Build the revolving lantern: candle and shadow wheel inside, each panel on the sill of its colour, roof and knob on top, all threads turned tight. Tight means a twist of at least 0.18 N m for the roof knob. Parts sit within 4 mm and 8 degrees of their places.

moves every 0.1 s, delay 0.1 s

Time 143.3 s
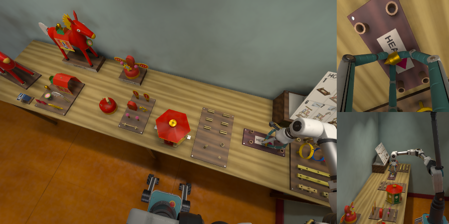C567 R646729296500600499597500523023t500482699i516509699m484509699e636644208

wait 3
Rt500507498i494495498m505495498
Rt500502499i498498499m502498499
Rt500499500i501500500m499500500
Rt500499500i501501500m499501500
Rt500498500i502501500m498501500
Rt500498500i503501500m498501500
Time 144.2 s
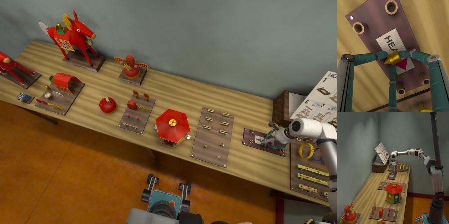C567 R646730296500600500597500523026t500480699i517509699m483510699e636644208

Rt500497500i504502500m497501500
Ri504502500m498501500
Ri503502500
hold
R498497499
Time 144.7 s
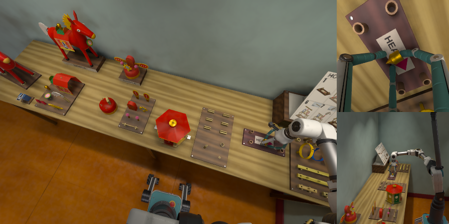C567 R646730296500600500597500523034t500477699i522511699m480511699e636644208

R498492499
R499485499
R499478499501500500500
R499474498502500500500t500499500m499501500
R498477498505500499500t500498500
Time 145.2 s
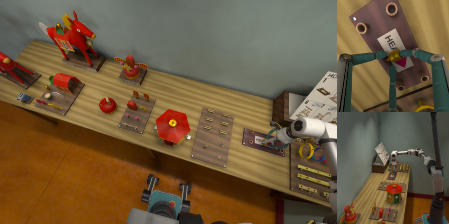C567 R645725296500600501597500523035t500477699i522512699m479511699e636643207

R498481497508500498500i500501500
R498486496513500496500m499501500
R498489495518500495500
R498492494521500494500
R497493494523500493500
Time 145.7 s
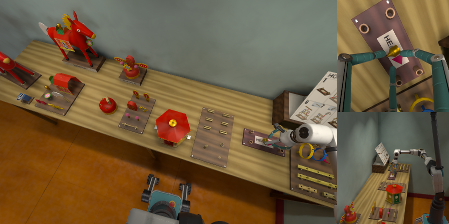C567 R646719296505598518597491522037t500475699i522513699m478513699e636647193

R497495495524500493500
R497496495524500493500
R497496495524500493500
R497497495524500493500e486529448
R497497495524499493500e483533448
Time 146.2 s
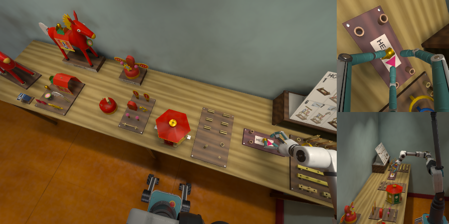C567 R646718297514588545596476517037t500475699i522513699m478513699e634655176

R497497495525499493500e480533451
R497498496525499493500
R496498496524500493500
R497500496523500494500
R497500496522500494500
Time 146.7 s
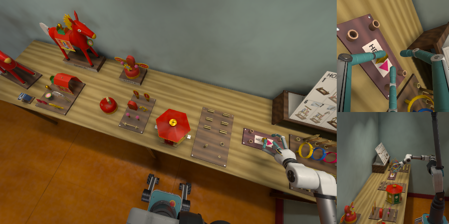C567 R646717298522565573592462506037t500475699i522513699m478513699e625669156

R497502496519499495500e480523474
R497503497516500495500
R497505498512500497500
R498506499508500498500
hold
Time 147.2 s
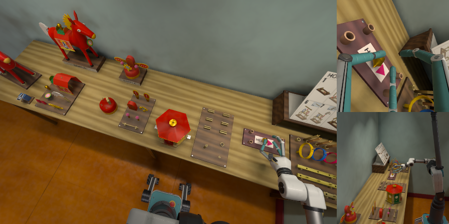C567 R646717297525547585590456498037t500475699i522513699m478513699e619676147

hold
R498500500
hold
hold
hold
R499503501500499499500
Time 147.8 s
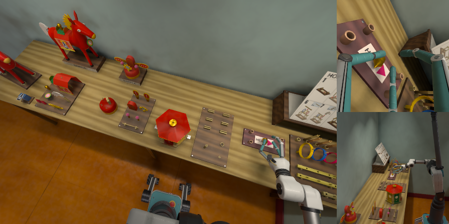C567 R646718297525545585590456497037t500475699i522513699m478513699e618677146

R499508503500497499500
R500516504500496500500
R500521506500495500500e511484510
R500523505500496500500e510487510
R499521503e508491510
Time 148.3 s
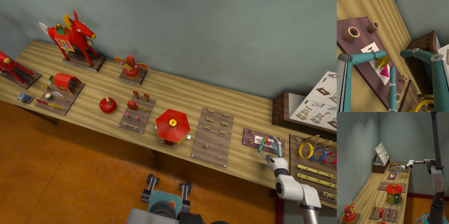C567 R646724299521546587590456502037t500475699i522513699m478513699e621673149

R499517501e506494508
R498512500500499500500e504497506
R498507500e503497503
Re503495502
hold
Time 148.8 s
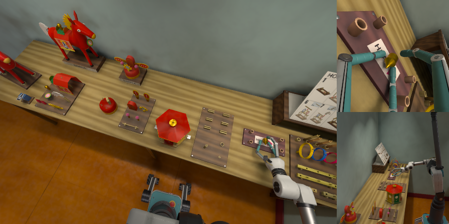C567 R646729299520546587590456503037t500475699i522513699m478513699e622673150

Rt500502500i498499500m502499500
Rt500504500i496498500m504498500
hold
Rt500504500i496498500m504498500
Rt500504500i497498500m504498500
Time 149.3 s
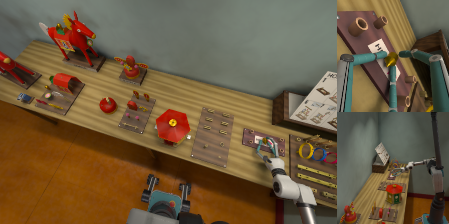C567 R646729299520546587590456503030t500479699i518511699m481511699e622673150

Rt500499500i497498500m499500500
Ri497498500
Ri497498500
Ri497498500
Ri497498500
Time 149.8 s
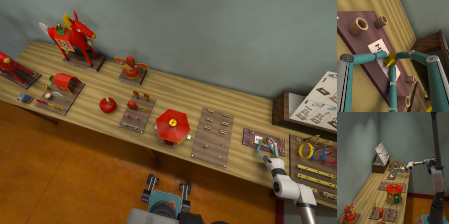C567 R646729299520546587590456503027t500478699i513508699m480511699e622673150

Ri496498500
Rt500502499i498499499m503499499
Rt500506498i493496497m508496497
Rm507496498
Rt500506499i493496497m507495498
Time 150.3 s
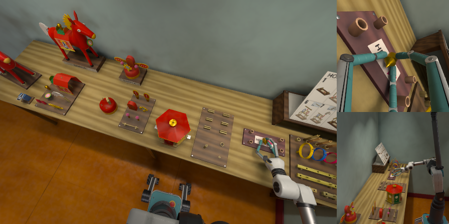C567 R646729299520545587590456503024t500479698i512506699m482511699e622673150

Rt500506499i491495497m508494498
Rt500507499m509494498
Rt500507498i491495497m509494497
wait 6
R497493501
R496484501
